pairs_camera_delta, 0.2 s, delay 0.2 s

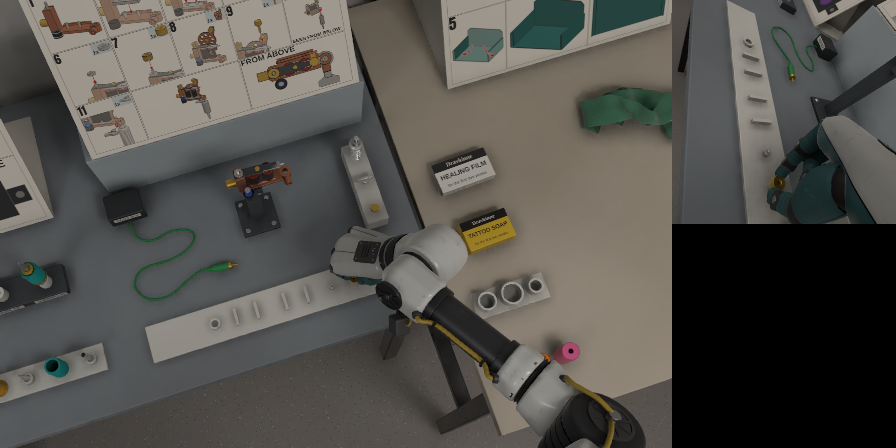R 29 84 1333, 0 29 96, -96 -28 8, 3, tips 15 34 124, 16 59 125, 6 44 66, -9 40 58, -21 40 53. Base. Camera 1327, 0 -29 -96

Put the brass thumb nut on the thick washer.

position x=-21 y=-19 z=-51 grip=-3 thumb thumb_x=+1 thumb_y=+8 thumb_z=-2 index index_x=+1 index_y=-8 index_z=-2 middle middle_x=+0 middle_y=+0 middle_z=-3 ring ring_x=-1 ring_y=+1 ring_z=-1 little little_x=+0 little_y=+1 little_z=-2 | base forward=+0 left=+0 turn_left=+0.0
